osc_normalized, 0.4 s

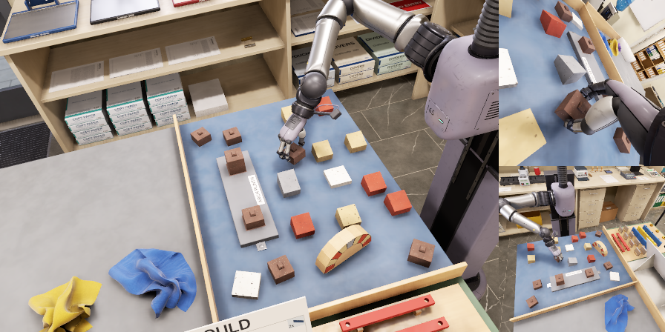R 454 -138 43, -1 0 -100, 89 45 -1, 43, tips 12 11 104, 20 66 105, 5 66 105, -8 34 48. Base. Camera 699 637 868, -10 -68 -73, -96 25 -10

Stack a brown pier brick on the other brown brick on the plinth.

[0.270, 0.281, 0.355, -0.002, -0.005, -0.230, 0.31, 0.000, 0.000, 0.000, 0.000, 0.000, 0.000, 0.000, 0.000, 0.000, -0.006, 0.006, -0.005, 0.000, 0.000, 0.000]
